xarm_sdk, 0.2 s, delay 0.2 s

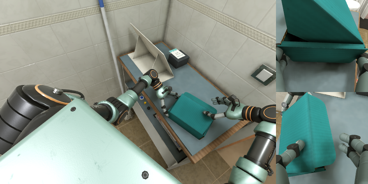R 584 -59 153, 19 68 -71, 98 -16 10, 69, tips 0 -44 145, 12 42 147, -12 42 147. L 538 101 47, -6 -84 -54, -100 7 0, 126, tips 0 73 145, 12 -71 146, -12 -69 146. Base. Head 38 54. Camera 112 46 711, 46 36 -81, 61 -79 0
right.set_servo_cartesian([584.1, -59.1, 152.8, 171.8, -44.6, 86.4])
right.set_gripper_position(463)
right.move_thumb(0.0, -43.9, 145.3)
right.move_index(11.5, 42.1, 146.6)
right.move_middle(-11.5, 41.7, 146.9)
left.set_servo_cartesian([537.6, 100.8, 47.0, 179.8, -57.2, -94.0])
left.set_gripper_position(850)
left.move_thumb(0.0, 73.2, 145.0)
left.move_index(11.5, -71.4, 145.9)
left.move_middle(-11.5, -68.7, 145.8)
base.move(0.0, 0.0, 0.0)
head.move(37.9, 54.0)

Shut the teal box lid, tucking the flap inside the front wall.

right.set_servo_cartesian([573.0, -56.5, 145.9, 181.0, -44.1, 80.2])
right.set_gripper_position(348)
right.move_thumb(0.0, -44.1, 145.4)
right.move_index(11.5, 22.5, 146.7)
right.move_middle(-11.5, 23.7, 146.9)
left.set_servo_cartesian([537.3, 100.8, 47.0, 179.8, -57.0, -94.1])
left.set_gripper_position(748)
left.move_thumb(0.0, 34.6, 151.0)
left.move_index(11.5, -50.5, 150.9)
left.move_middle(-11.5, -29.7, 148.8)
base.move(-0.1, 0.0, 0.0)
